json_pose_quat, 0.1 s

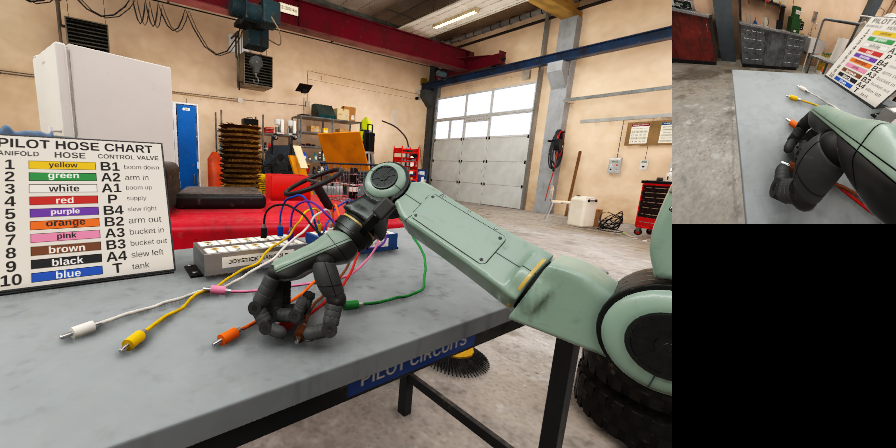R 475 177 858, -26 29 -92, 75 66 0, 11, tips 22 35 129, 23 78 130, 8 53 89, -13 49 80. Camera 133 435 1100, 71 -68 -18, -69 -73 4
{"arm": {"position": [0.475, 0.177, 0.858], "rotation": [0.184, -0.407, -0.891, -0.081], "gripper": 0.011, "thumb": [0.022, 0.035, 0.129], "index": [0.023, 0.078, 0.130], "middle": [0.008, 0.053, 0.089], "ring": [-0.013, 0.049, 0.080]}}

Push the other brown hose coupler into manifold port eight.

{"arm": {"position": [0.482, 0.169, 0.850], "rotation": [0.185, -0.407, -0.891, -0.083], "index": [0.023, 0.078, 0.131], "ring": [-0.013, 0.048, 0.079]}}
